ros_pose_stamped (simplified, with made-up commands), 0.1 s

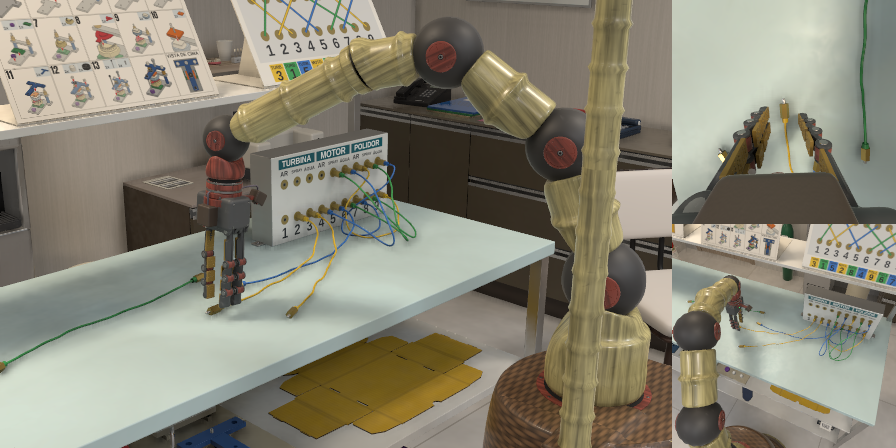R 634 272 860, 1 10 -100, 100 -2 1, 44. Base. Camera -499 1280 1467, 62 -73 -30, -76 -65 0
pose: {position: {x: 0.6342, y: 0.2720, z: 0.8600}, orientation: {x: -0.713, y: -0.700, z: -0.037, w: 0.032}}
gripper: {position: 0.0440}
base: {forward: 0.0000, left: 0.0000, turn_left: 0.000}

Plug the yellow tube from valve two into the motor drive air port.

pose: {position: {x: 0.6362, y: 0.2675, z: 0.8491}, orientation: {x: -0.708, y: -0.704, z: -0.036, w: 0.036}}
gripper: {position: 0.0248}
